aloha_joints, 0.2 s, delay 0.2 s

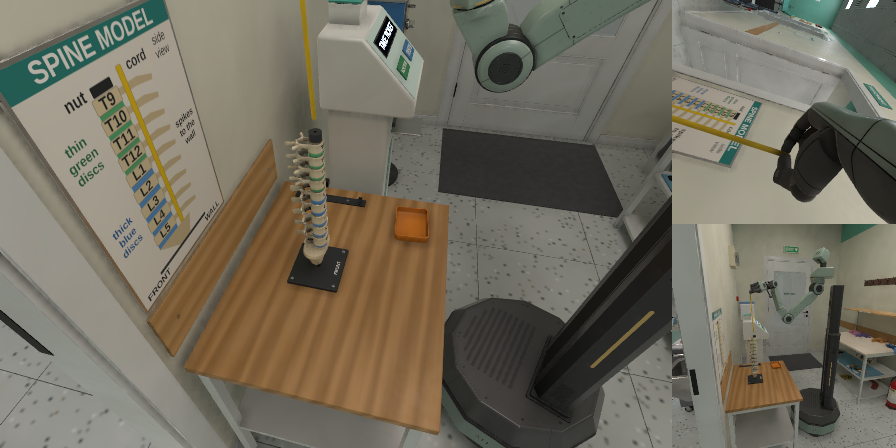R joints -26 41 121 34 -84 -82, 624 392 789, 87 37 -31, -34 93 15, 0, tips 22 45 128, 25 65 130, 8 54 76, -14 51 68. Torso joints 837. Base. Camera 164 888 825, 43 -56 -71, -80 -60 -1
[-0.457, 0.712, 2.115, 0.585, -1.469, -1.426, 0.00, 0.022, 0.045, 0.128, 0.025, 0.065, 0.130, 0.008, 0.054, 0.076, -0.014, 0.051, 0.068, 0.837, 0.000, 0.000, 0.000]

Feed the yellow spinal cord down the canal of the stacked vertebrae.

[-0.463, 0.698, 2.075, 0.630, -1.407, -1.477, 0.00, 0.027, 0.065, 0.117, 0.029, 0.047, 0.119, 0.008, 0.054, 0.076, -0.014, 0.051, 0.068, 0.837, 0.000, 0.000, 0.000]
